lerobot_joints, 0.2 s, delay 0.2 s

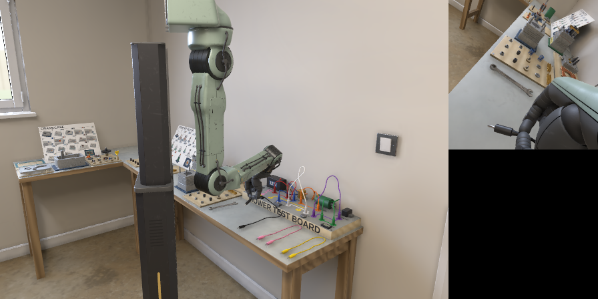R joints -33 -6 108 32 -92 -70, 307 280 93, 1 -6 -100, -30 95 -6, 0, tips 23 47 129, 25 63 131, 8 54 76, -14 52 67. Torso joints 799. Base. Camera -58 -1091 671, 16 96 -23, 99 -16 0
{"j1.pos": -33.0, "j2.pos": -6.4, "j3.pos": 108.2, "j4.pos": 32.4, "j5.pos": -91.6, "j6.pos": -70.1, "grip.pos": 0, "thumb_x.pos": 23.0, "thumb_y.pos": 47.2, "thumb_z.pos": 128.8, "index_x.pos": 25.0, "index_y.pos": 62.7, "index_z.pos": 131.3, "middle_x.pos": 7.8, "middle_y.pos": 54.0, "middle_z.pos": 75.7, "ring_x.pos": -13.6, "ring_y.pos": 51.5, "ring_z.pos": 67.3, "t1.pos": 799.4, "forward.pos": 0.0, "left.pos": 0.0, "turn_left.pos": 0.0}

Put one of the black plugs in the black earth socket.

{"j1.pos": -50.1, "j2.pos": -4.9, "j3.pos": 109.5, "j4.pos": 16.7, "j5.pos": -69.0, "j6.pos": -61.0, "grip.pos": 0, "thumb_x.pos": 27.1, "thumb_y.pos": 72.2, "thumb_z.pos": 111.9, "index_x.pos": 31.1, "index_y.pos": 38.7, "index_z.pos": 112.3, "middle_x.pos": 7.8, "middle_y.pos": 54.0, "middle_z.pos": 75.6, "ring_x.pos": -13.6, "ring_y.pos": 51.8, "ring_z.pos": 67.0, "t1.pos": 799.4, "forward.pos": 0.1, "left.pos": 0.0, "turn_left.pos": 0.0}
